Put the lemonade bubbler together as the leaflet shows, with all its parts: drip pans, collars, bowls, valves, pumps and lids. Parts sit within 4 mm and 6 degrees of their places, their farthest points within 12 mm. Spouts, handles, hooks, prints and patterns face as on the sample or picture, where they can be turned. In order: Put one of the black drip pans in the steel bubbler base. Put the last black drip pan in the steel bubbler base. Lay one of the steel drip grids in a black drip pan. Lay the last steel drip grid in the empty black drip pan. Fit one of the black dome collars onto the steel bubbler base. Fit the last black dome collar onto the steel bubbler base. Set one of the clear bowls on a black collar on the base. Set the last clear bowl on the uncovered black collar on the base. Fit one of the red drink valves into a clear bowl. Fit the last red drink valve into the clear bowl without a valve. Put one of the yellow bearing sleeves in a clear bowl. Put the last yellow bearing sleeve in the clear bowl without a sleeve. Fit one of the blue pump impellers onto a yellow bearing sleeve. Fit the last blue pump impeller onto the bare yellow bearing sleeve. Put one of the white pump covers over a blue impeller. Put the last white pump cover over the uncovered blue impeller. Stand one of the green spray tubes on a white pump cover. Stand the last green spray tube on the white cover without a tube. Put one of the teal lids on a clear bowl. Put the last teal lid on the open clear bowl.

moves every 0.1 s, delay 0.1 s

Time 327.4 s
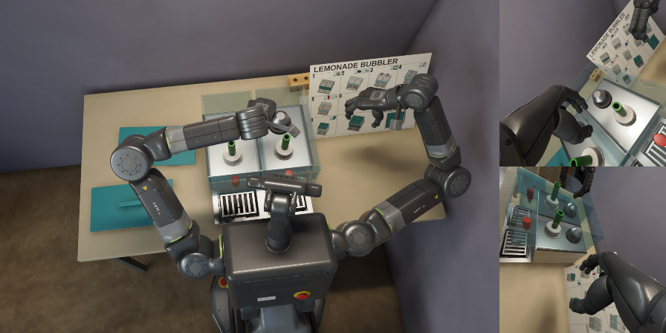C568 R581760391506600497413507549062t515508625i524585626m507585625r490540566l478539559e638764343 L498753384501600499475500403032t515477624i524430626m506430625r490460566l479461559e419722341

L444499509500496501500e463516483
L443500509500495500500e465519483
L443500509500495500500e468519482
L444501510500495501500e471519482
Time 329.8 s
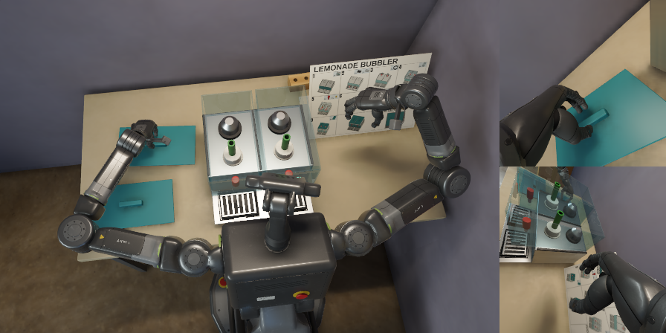C568 R581760390506600497413507549062t515508625i524585626m507585625r490540566l478539559e638764343 L408821403500600500502500400032t515477624i524430626m506430625r490460566l479461559e377769305

hold
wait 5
L501499500
hold
hold
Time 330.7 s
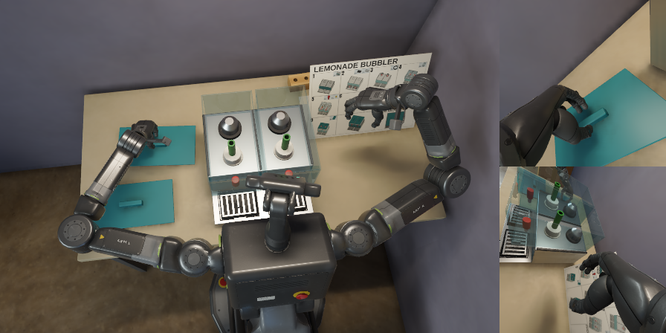C568 R581760391506600497413507549062t515508625i524585626m507585625r490540566l478539559e638764343 L408821403500600500502500400032t515477624i524430626m506430625r490460566l479461559e377769306

hold
L501506500
L502513500
L501516500
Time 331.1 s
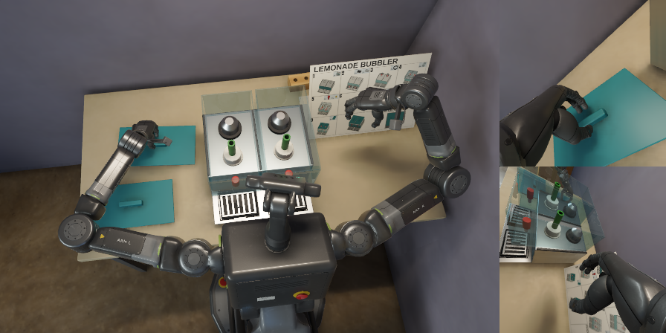C568 R581760391506600497413507549062t515508625i524585626m507585625r490540566l478539559e638764343 L408824403500600500502500400032t515477624i524430626m506430625r490460566l479461559e377769306

L501514500t500497500i500504500m500502500
L500509499t500495500i500505500m500504500
L500504499m500504500
Li500502499m500501500
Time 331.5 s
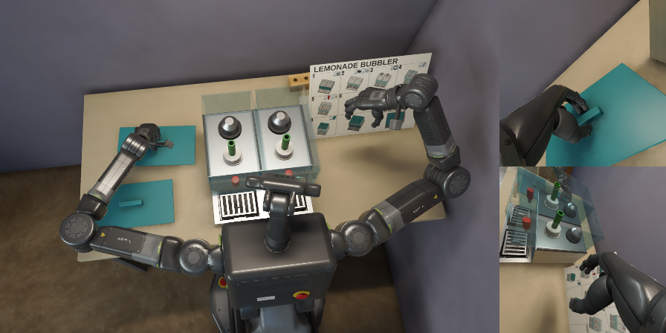C568 R581760391506600497413507549062t515508625i524585626m507585625r490540566l478539559e638764343 L408828403500600500502500400024t515473624i524434626m506433625r490460566l479461559e377770307

Lt501491498i500505499m500504499r500500498l500499499
Lt500497500i500503500m500504500r500499500l501500500
Lt500500501i500503500r500500501l500500501
Lt500504501i500499500m500503501r500500501l500500501
